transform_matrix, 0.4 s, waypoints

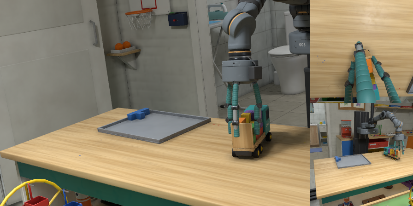R 758 79 86, 20 5 -98, 70 -70 10, 72. Base. Camera 1923 867 533, -70 -67 -23, -66 74 -12
matrix: 0.682 0.705 0.195 0.758 0.710 -0.702 0.052 0.079 0.173 0.103 -0.979 0.086; gripper: 0.072
base: 0.000 0.000 0.000

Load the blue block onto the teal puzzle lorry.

matrix: 0.682 0.704 0.198 0.758 0.710 -0.702 0.052 0.078 0.176 0.105 -0.979 0.148
